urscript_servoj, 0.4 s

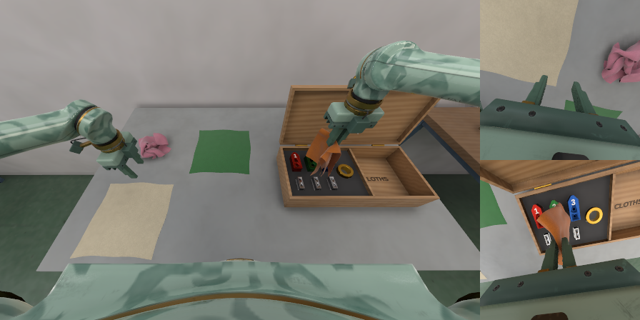R joints 104 56 -102 109 125 -102 82, 446 -279 237, 0 0 -100, 2 -100 0, 9. L joints 86 68 -99 108 -124 89 -75, 418 356 131, 0 -1 -100, 100 0 0, 48. Torso joints 386. Base. Head 0 54. Camera 122 0 593, 58 0 -81, 0 -100 0
servoj([1.8207, 0.9851, -1.7859, 1.8999, 2.1827, -1.7728, 1.4368]) # right
rq_move(233) # right
servoj([1.4995, 1.1850, -1.7259, 1.8842, -2.1696, 1.5479, -1.3041]) # left
rq_move(143) # left
set_torso([0.386])
set_base([0.000, 0.000, 0.0000])
set_head([0.0015, 0.9495])

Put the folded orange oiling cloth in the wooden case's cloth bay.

servoj([1.7610, 1.1272, -1.7694, 1.8313, 2.1305, -1.7650, 1.2316]) # right
rq_move(243) # right
set_head([-0.0003, 0.9495])
